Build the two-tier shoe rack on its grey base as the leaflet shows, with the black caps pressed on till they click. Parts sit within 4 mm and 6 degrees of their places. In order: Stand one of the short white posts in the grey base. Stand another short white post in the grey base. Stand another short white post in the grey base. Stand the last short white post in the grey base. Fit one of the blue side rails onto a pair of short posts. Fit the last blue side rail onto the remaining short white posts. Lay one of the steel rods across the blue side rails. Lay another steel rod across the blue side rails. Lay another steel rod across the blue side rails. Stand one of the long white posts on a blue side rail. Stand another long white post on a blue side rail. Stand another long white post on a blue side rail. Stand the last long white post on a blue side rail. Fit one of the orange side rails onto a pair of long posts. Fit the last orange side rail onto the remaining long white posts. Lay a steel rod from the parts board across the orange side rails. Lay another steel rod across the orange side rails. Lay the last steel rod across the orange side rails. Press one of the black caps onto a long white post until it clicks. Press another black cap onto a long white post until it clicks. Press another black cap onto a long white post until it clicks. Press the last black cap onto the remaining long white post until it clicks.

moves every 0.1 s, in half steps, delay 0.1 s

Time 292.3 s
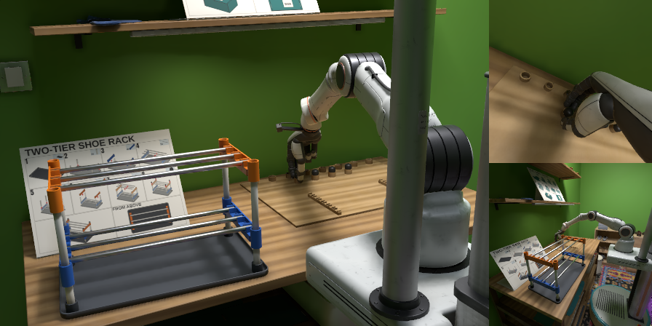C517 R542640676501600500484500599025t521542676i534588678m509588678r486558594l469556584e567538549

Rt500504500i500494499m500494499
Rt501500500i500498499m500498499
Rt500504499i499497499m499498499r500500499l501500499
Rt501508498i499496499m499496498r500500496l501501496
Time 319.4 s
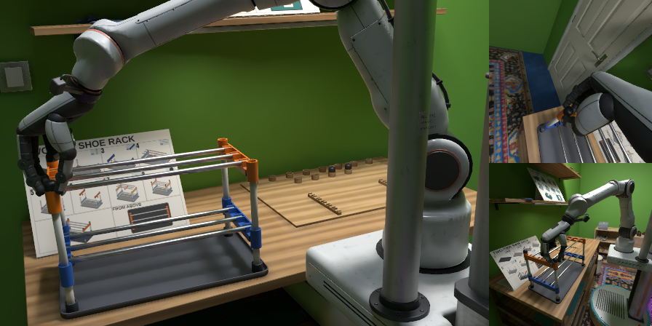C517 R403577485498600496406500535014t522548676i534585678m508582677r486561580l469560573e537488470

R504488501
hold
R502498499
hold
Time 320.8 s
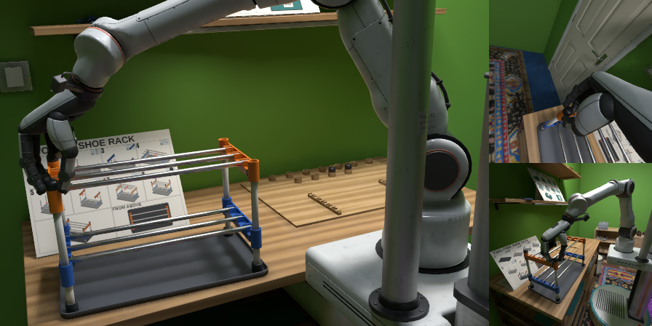C517 R404576485499600495406501535019t522545676i535587679m509584678r486561580l469560573e538487470

Rt499493500i499507499m500510499r500498506l500500504
R502502499t499495500i499504499m500507500r500498505l500498505
Rt499499500r500498509l502497508
R502498499l502497505
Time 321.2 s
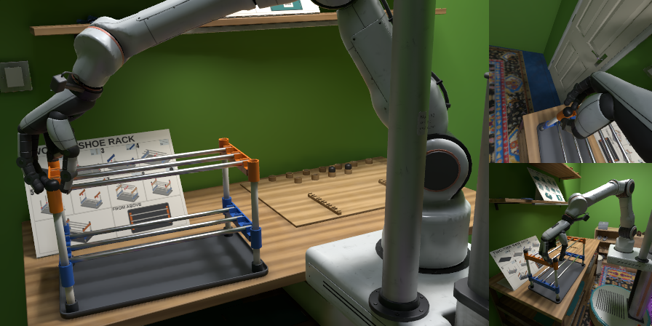C517 R404576485499600495406501535033t522539676i534594678m509593677r486559585l468559576e538487470

R502476501r500499507l501498504
R502452501r500500503l500500503
R504444499r500500502
R504452499
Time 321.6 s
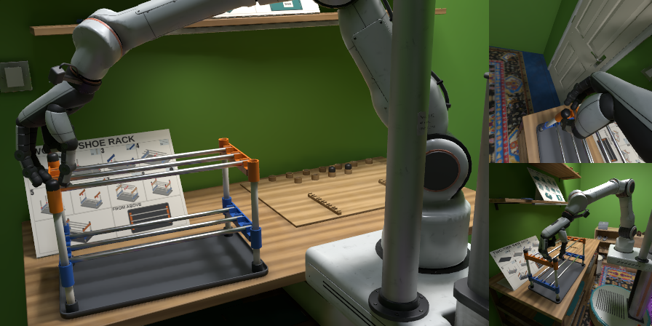C517 R403571485499600496406500535033t521540676i534594678m509594678r486557593l470555583e538487470

R504472499l501500501
hold
hold
hold
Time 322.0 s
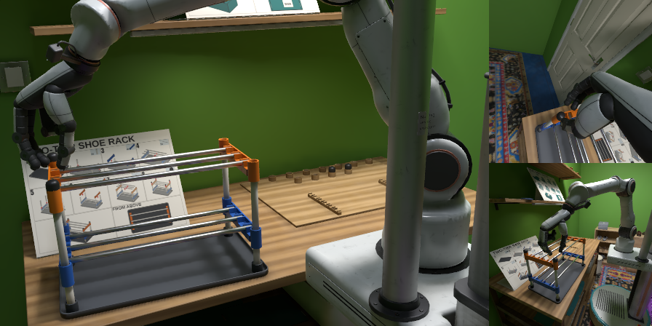C517 R404564485499600496406500535033t521540676i534594678m509594678r486557593l470556585e540486470

hold
B500495500
B500487500
B500476500
B501467500
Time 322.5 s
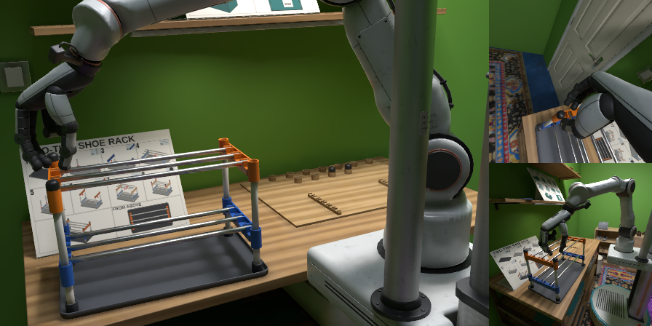C517 R405564486499600496406501535033t521540676i534594678m509594678r486557593l470556585e542486471

R504500501 B501458500
B501451500
B501445500
B501440501
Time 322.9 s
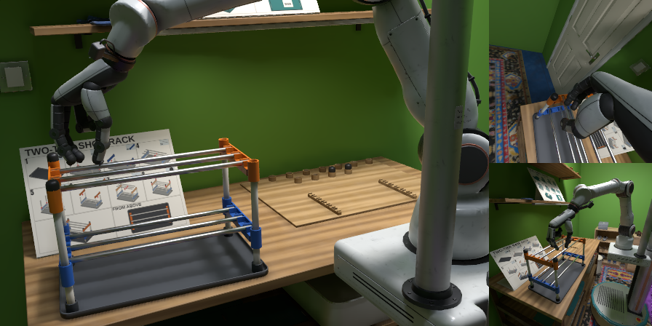C517 R419564492499600496406501535033t521540676i534594678m509594678r486557593l470556585e558486478

B500435500
B501432500
B501431500
B501432501
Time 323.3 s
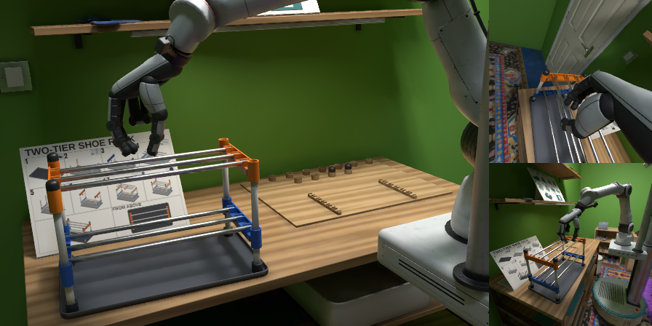C517 R447564505499600496406500535032t521540676i534594678m509594678r486557593l470556585e583486489

B501435500
B501437500
B501441500
B501446500
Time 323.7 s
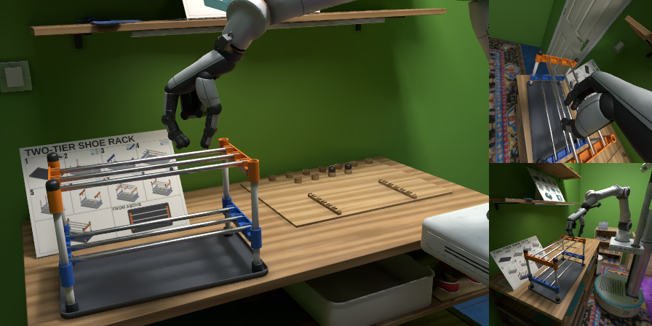C517 R473564516499600496406501535032t521540676i534594678m509594678r486557593l470556585e609486501

B501454500
B500462500
B500470500
B500479500
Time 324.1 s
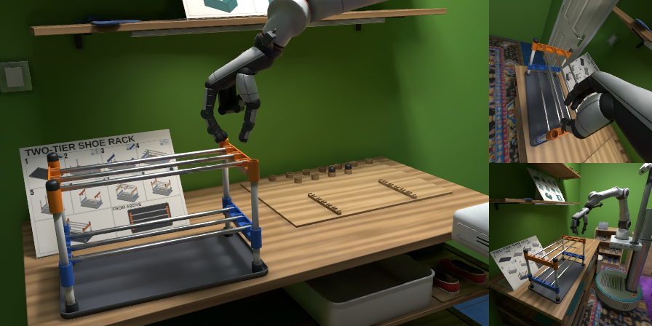C517 R492564525499600495406500535032t521540676i534594678m509594678r486557593l470556585e628486510

B500489500
hold
hold
hold
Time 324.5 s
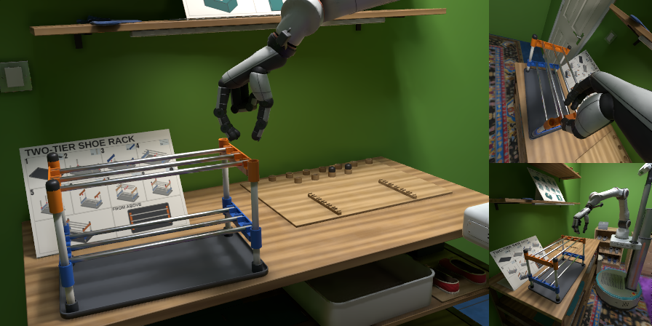C517 R497564527499600495406500535032t521540676i534594678m509594678r486557593l470556585e633486512

hold
hold
R516510524500502500500t500497500i500502500m500502500
R528522551500504500500
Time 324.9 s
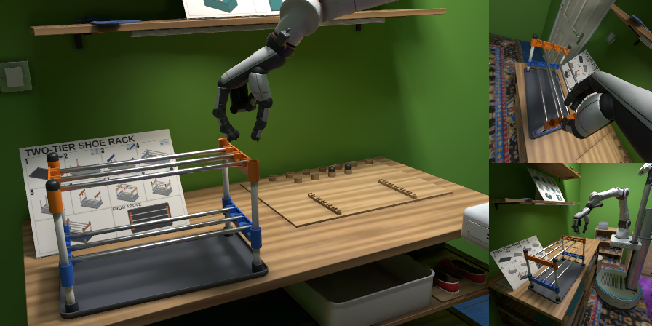C517 R497564527499600496406501535032t521540676i534594678m509594678r486557593l470556585e633486512

R539530577500508500500
R544532589500508500500
R549536592500508500500
R549536592502510501500
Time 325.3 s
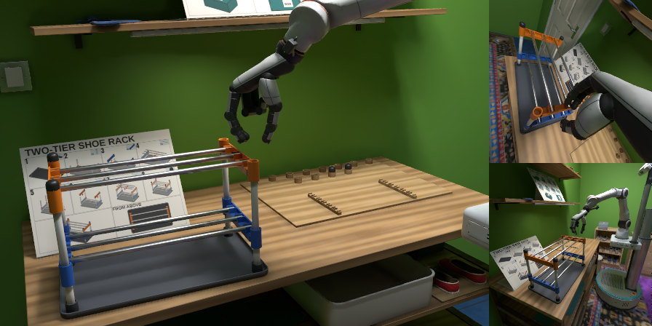C517 R504570542499600495408501539037t521537676i534596678m509595678r486557593l470556585e637485515

R548536594502510499500
R548536594502508499500
R547536592502508499500
R547536592502510499500
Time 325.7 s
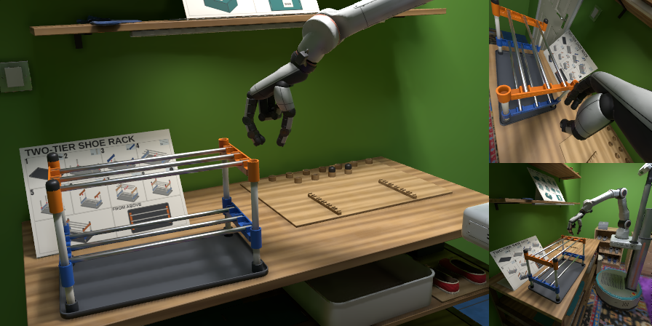C517 R514577563499600496411501545037t521537676i534596678m509596678r486557593l470556585e640484520

R547536592502510499500
R547536592502508501500
R549534592502508501500
R549536592502510499500
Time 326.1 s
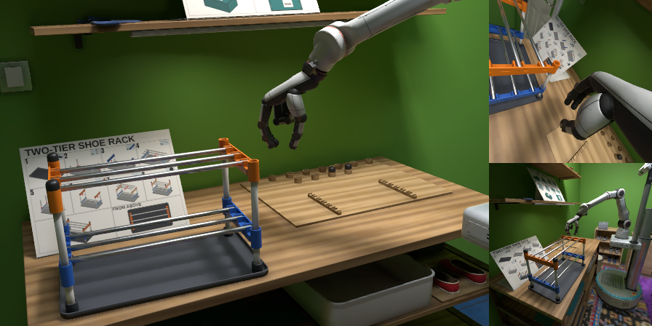C517 R524585583499600496414501551037t521537676i534596678m509596678r486557593l470556585e641485526

R547536592502510499500
R548534590502510499500
R549534592502510499500
R549534592502508501500
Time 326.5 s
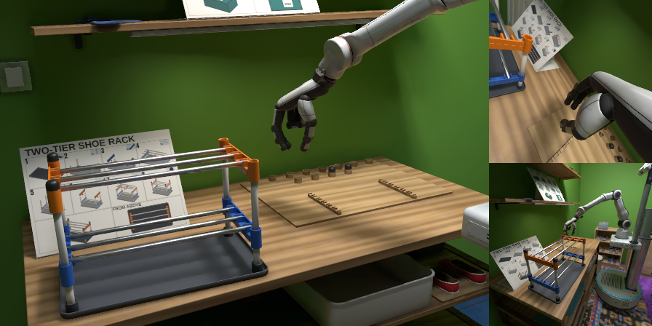C517 R533593604499600497418501557037t521537676i534596678m509596678r486557593l470556585e640487533

R549536592502508501500
R549536592504510501500
R547534592504510499500
R547534592502510499500
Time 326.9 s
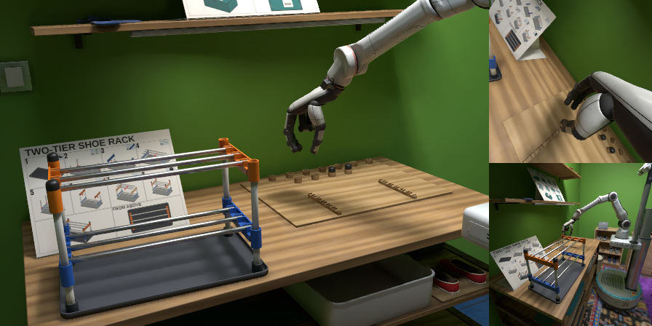C517 R543601624499600497422501562037t521537676i534596678m509596678r486557593l470556585e639492543

R547534592502508501500
R549534592502508501500
R549534592504510499500
R547534592504510499500
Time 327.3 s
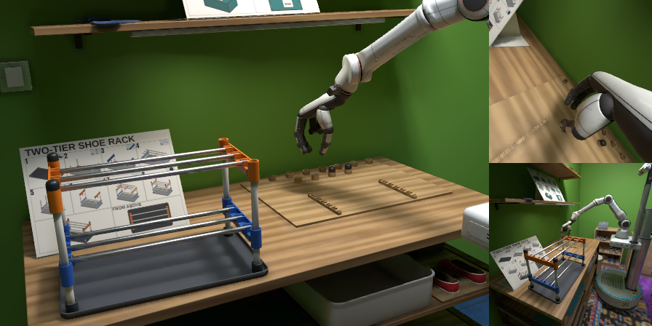C517 R553608645500600497426501567037t521537676i534596678m509596678r486557593l470556585e638499554

R547536592504510501500
R547536592502510501500
R547534592502508499500
R545534591504508499500
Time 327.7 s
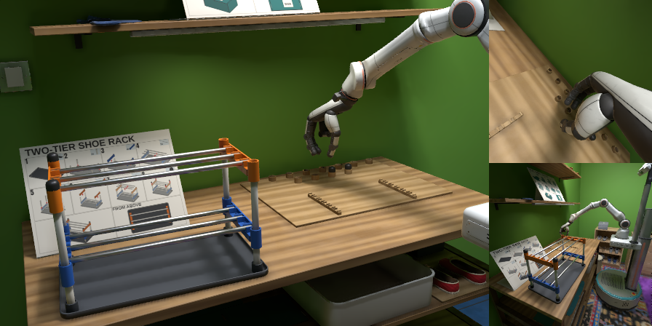C517 R562615663500600498430501572037t521537676i534596678m509596678r486557593l470556585e638508566

R546536589504510501500
R543540584504510501500
R530542559
R517542532
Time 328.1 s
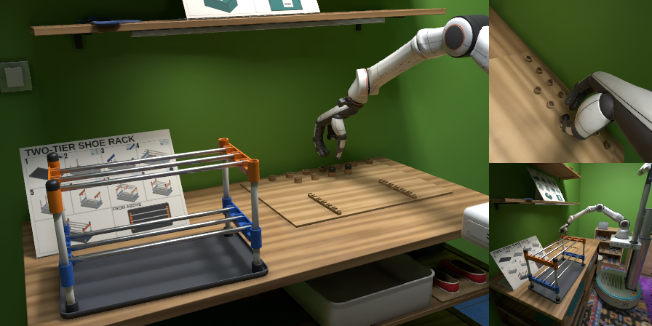C517 R572624685500600499436501577037t521537676i534596678m509596678r486557593l470556585e640522577

R505526510504502501500
hold
hold
R501500498
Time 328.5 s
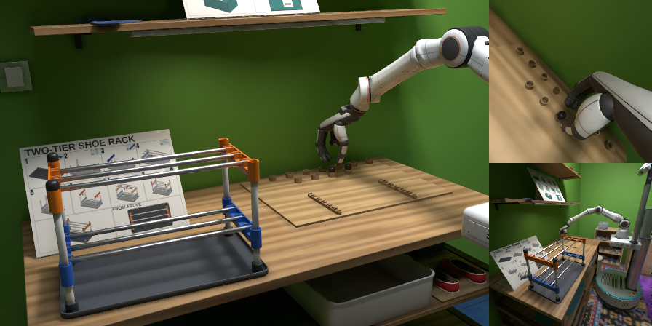C517 R574630690500600500437500577037t521537676i534596678m509596678r486557593l470556585e640527580

R501504498
R501520498
R501538498501500498500t500502500i500498500m500497500
R501548498t500505500i500496500m500495500
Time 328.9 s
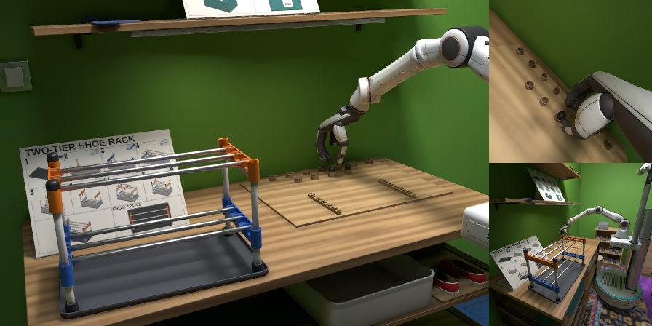C517 R574631690500600500437500578037t521537676i534596678m509596678r486557593l470556585e640527581

R501540498i500496500m500495500
R501522498t500504500i500496500m500495500
Rt500503500i500496500m500495500
Rt500503500i500496500m500495500
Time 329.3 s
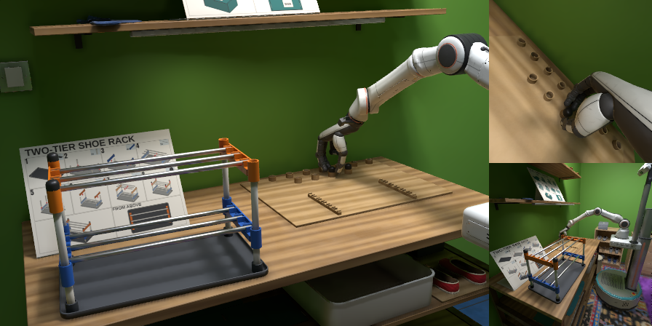C517 R574639690501600500437500578027t521542676i534591678m509590678r486557593l470556585e639532582

R502500499t500503500i500496500m500495500
Rt500503500i500496500m500495500
Rt500499500i500496500m500499499
Ri500495500m500500499
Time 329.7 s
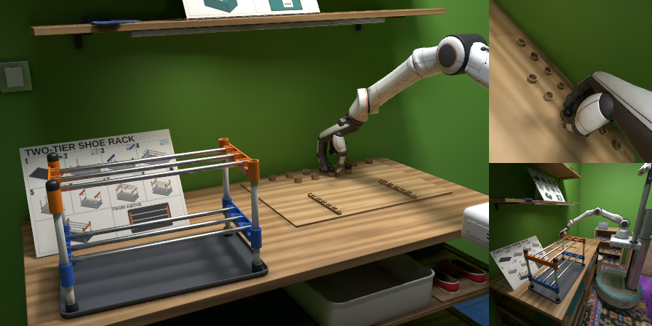C517 R574639690501600500437500578020t521544676i534587678m509585678r486557593l470556585e639532582

R501498498t500504499i499499500m500498499l500500499
R501484498t501509498i499499499m500496499r500500496l500500496
R502470499t501506499i499501499m500497499
R502464499i500499499r500500496l501501496
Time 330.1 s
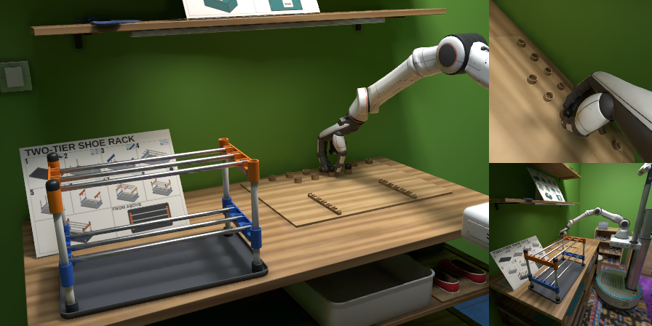C517 R574638690501600500437500578019t521544676i534585678m509584678r486557592l470556583e639531582

R502472499i500498499m500497499r500500496l501501496
R501484498r500500496
R501494498t500505499r500501496l500501497
Rl500501497
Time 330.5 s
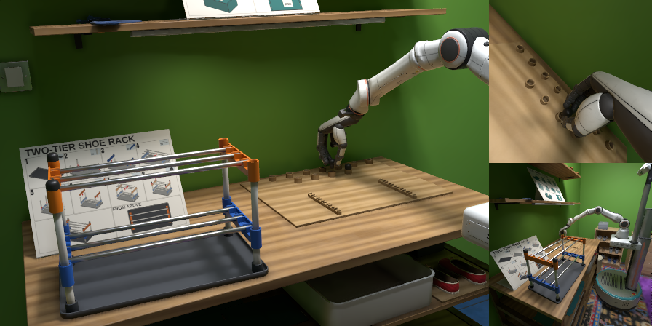C517 R574632690501600501437500578018t522545676i534586678m509583678r486557587l470557578e640528581

Rr499501498
Rr499502498
hold
Rm500496499r500502498l500500499
R501500496t499506499
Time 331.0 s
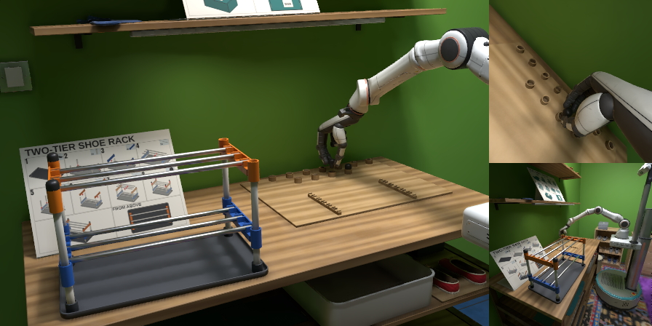C517 R574632690501600500437500578018t522545676i534586678m509583678r486559583l469558575e639528581

Rl500501499
Rr500500499
Rt500506498m500496498
Rr499501499l501500499
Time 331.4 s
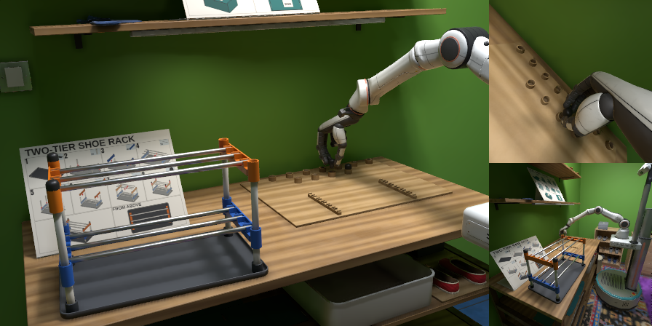C517 R574632689501600500437500578018t521545677i534586678m509583678r486560582l469559574e639528580

R493494488i499497500r499501499
R478484468499498502500r500501498
R461470448499496502500
R450460432500496500500t500507498l500501499
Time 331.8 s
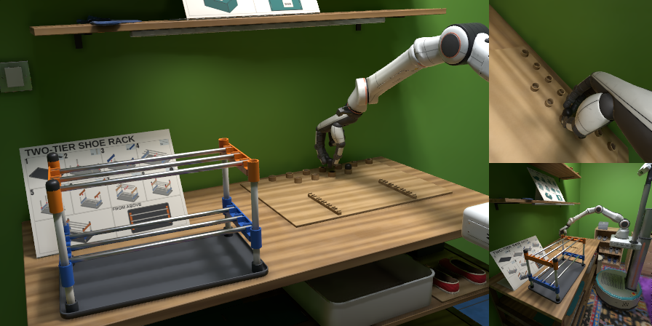C517 R571629685500600500436500577018t521545676i533585678m509583678r486561580l469559573e639525579

R444456424500496500500i500498499
R441456421500494500500
R442456424498494501500
R440456423498494501500
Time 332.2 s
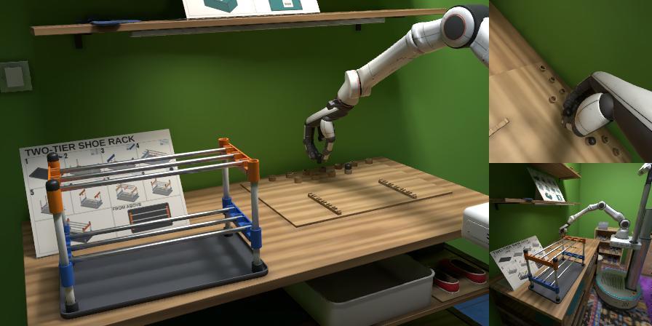C517 R558620669499600501433499575018t521545676i534585678m509583678r486561580l469560572e636514569

R442456422498494501500
R442456422498494501500
R444456424499496502500
R442456424499496502500
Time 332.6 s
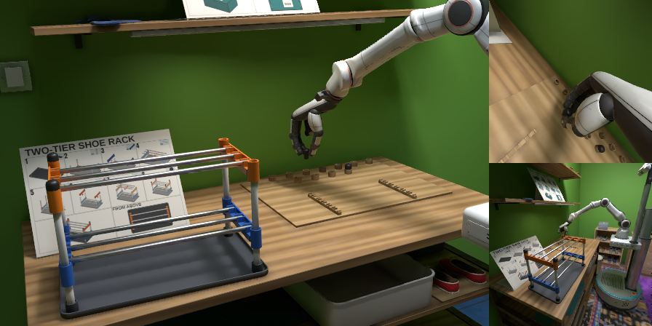C517 R547611654498600500431498572018t522545676i534585678m509583678r486561580l469560572e633506559

R442456424498494501500
R442454424498494501500
R442454422498494501500
R442456422499494502500
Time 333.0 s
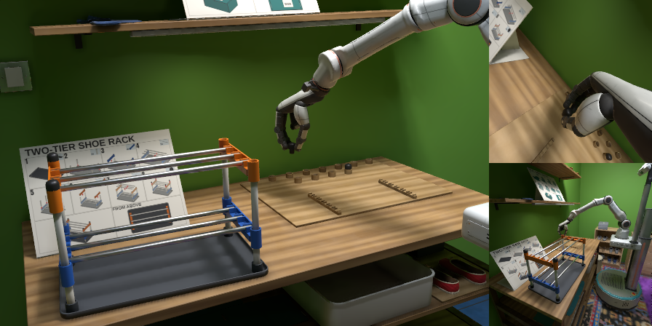C517 R534602638497600500428498570018t522545676i534585678m509583678r486561580l469560572e631500550

R444458424499494502500
R444456424
R444454424498496501500
R442456424499494502500
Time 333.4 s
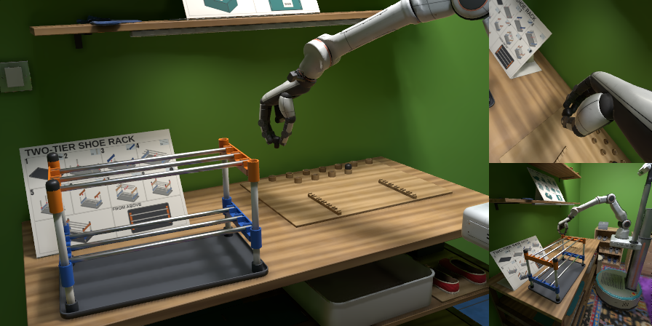C517 R521592621496600500426497567018t521545676i534585678m509583678r486561580l469560572e629496542

R442456424499494502500
R442454422499494502500
R444456424499494502500
R444456424499494502500
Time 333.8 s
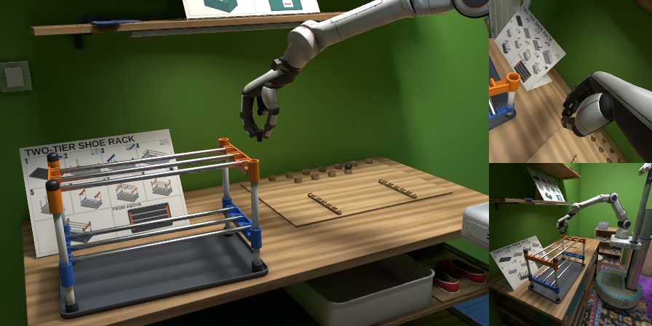C517 R506581602495600500423496564018t521545676i534585678m509583678r486561580l469560572e627495535

R442456422499494502500
R444456424499496502500
R442456424499496504500
R444458424499494504500t500506499m500495498
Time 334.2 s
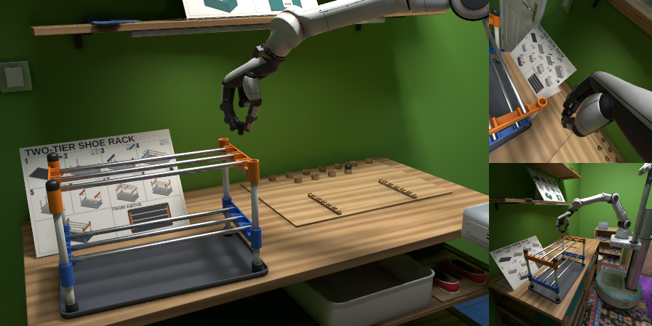C517 R495572587495600500421496561018t522545676i534585678m509583678r486561580l469560572e622496530

R454476433
R468506455498496501500
R484520476
R496514493
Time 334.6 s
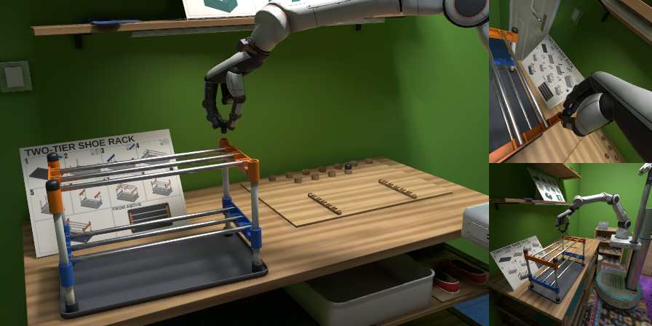C517 R484569573494600499419496558018t521545676i534585678m509583678r486561580l469560572e617499527

hold
hold
R504500499
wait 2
R504498499
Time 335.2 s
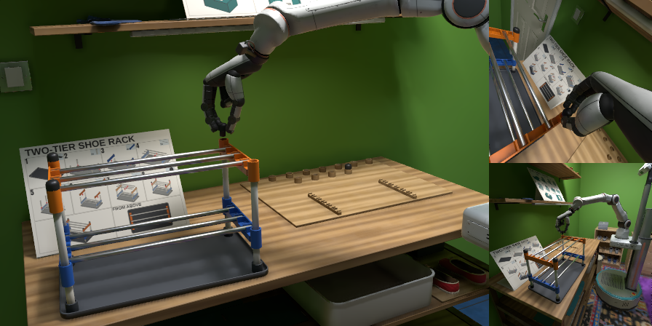C517 R483569572493600498419495558018t521545676i534585678m509583678r486561580l469560572e616500526

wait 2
R504500499
hold
R504500499502500499500
R503504497507500498500
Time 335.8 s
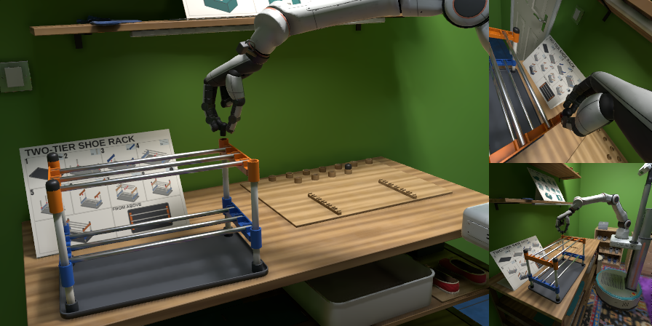C517 R484569573493600498419495558018t521545676i534585678m509583678r486561580l469560572e617500526

R501510496512500495500
R501518496509500497500
R502526499
R504526499
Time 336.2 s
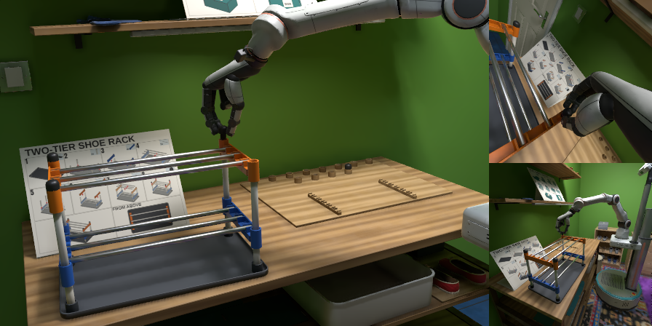C517 R483572572495600504419494558018t521545676i534585678m509583678r486561580l469560572e616500525

R504520499
hold
hold
hold
R502504499t501509498i500497499m499494497l501499501
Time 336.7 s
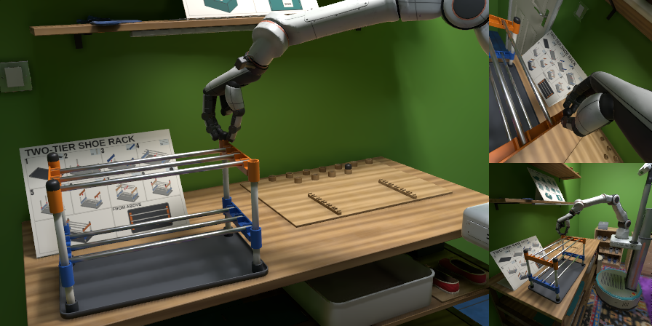C517 R484575573495600504419494558018t521545676i534585678m509583678r486561580l469560572e615500525

R502508499t502519495i499493498m499489495r500499502l501499502
R502516499t503529490i498488496m499485493r500499501
R504524501i497487496m499485493r499500500l501500500
R504534501t502528490i497486495m499484492
R504540499r500501498l500501499
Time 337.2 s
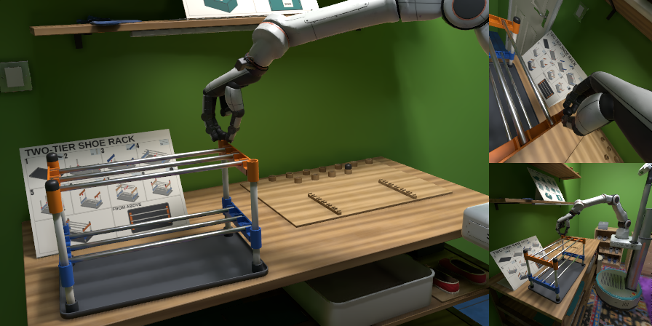C517 R483576573495600505419493558015t522548676i534585678m509582677r486560581l469559574e615500525

R504542499t502528490i497485495m500485494
R504540499
R506524500
R506508500
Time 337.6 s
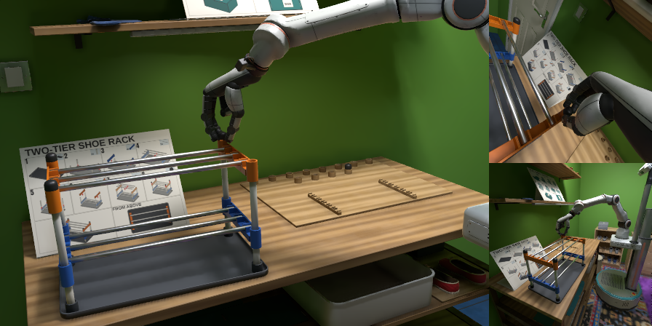C517 R483576573494600505419492558014t522548676i534586678m509582677r486561580l469560573e615501525

R506498500
R504492499
R504492499
hold
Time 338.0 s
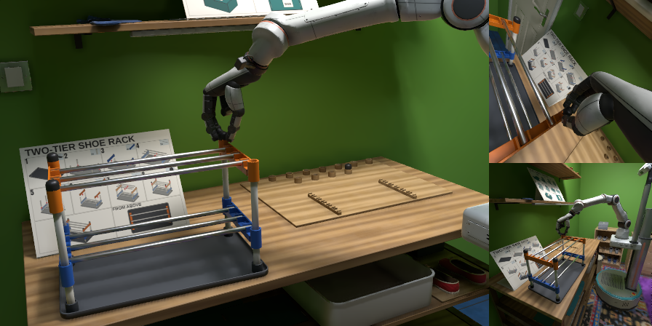C517 R484575573496600504419494558015t522548676i534586678m509582678r486561580l469560573e615501525

hold
hold
R502494499
R502488499
hold
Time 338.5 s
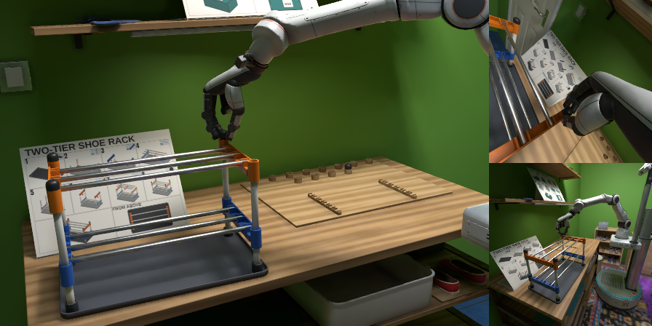C517 R484574573495600504419494558015t522548676i534586678m509582678r486561580l469560573e616500525

hold
hold
hold
R504482499t502525491i498486495m499486494
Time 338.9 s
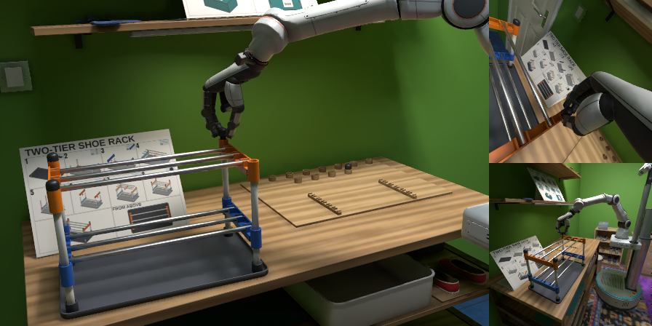C517 R484573573495600504419494558015t522548676i534586678m509582678r486561580l469560573e616500525

R504468499t501519494i498489497m499489496l501500499
R504472499t501515495i498491497m499491496
R502492499t500513497i498492498m500492497
Rt500511497i499493498m500494497
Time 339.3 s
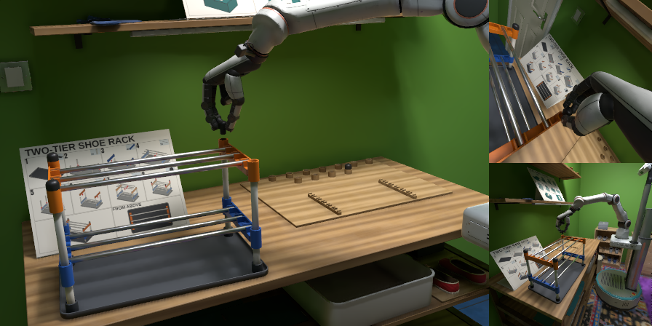C517 R484568573495600505419493558015t522547676i534586678m508582678r486561579l469560572e616500525

Rt500510497i499494498
Rt500509498i499496499m500496498
R503506497502500499500t500508498
R503514497503500497500
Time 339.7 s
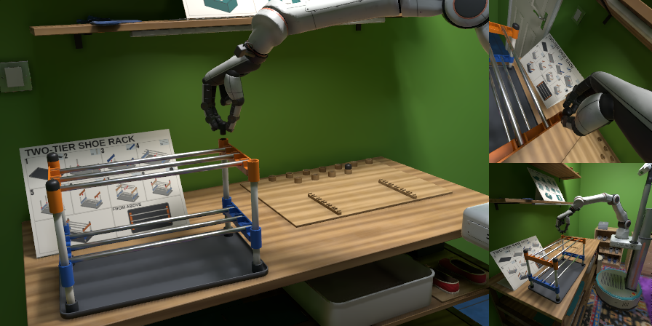C517 R484569573495600505419494558017t522546676i534586678m509582678r486561579l469560572e616500525

R503524497t500508498
R503530497i499496499
R505528497t500507498
R502518499
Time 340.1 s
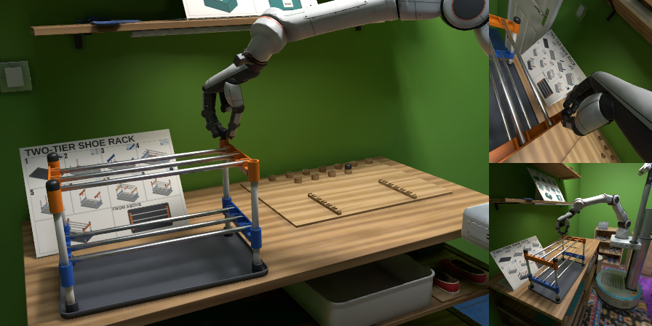C517 R484574572497600506419494558017t522546676i534586678m509582678r486561579l469560572e615501525

R502508499m500496499
hold
hold
hold
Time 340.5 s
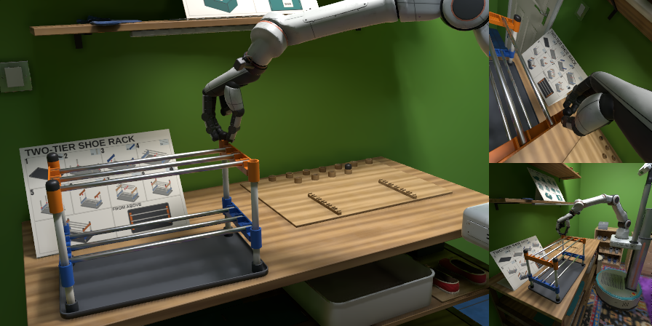C517 R484575572497600506419494558017t522546676i534586678m509582678r486561579l469560572e615501525

R504504499t500510497i499495498m500495497r499500501l500499501
R504508499t501520494i498491497m500491496r499499502l501499502
R502518501t502530489i497486495m499486493
R502528501i497485495r500501500l501500500
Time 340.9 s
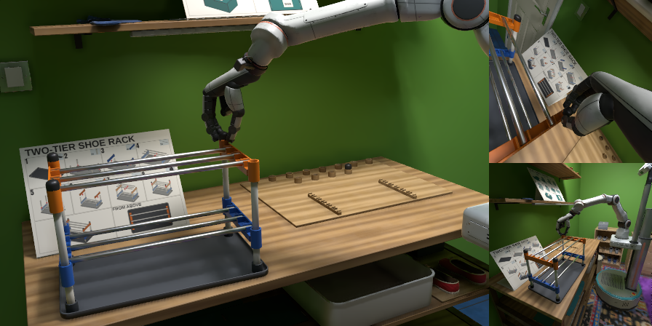C517 R484576572497600506419494558015t522547676i534586678m509582678r485560581l469559573e615501525

R504540499r500501499
R504548499r500501498l500501499
R504550501
R504546501
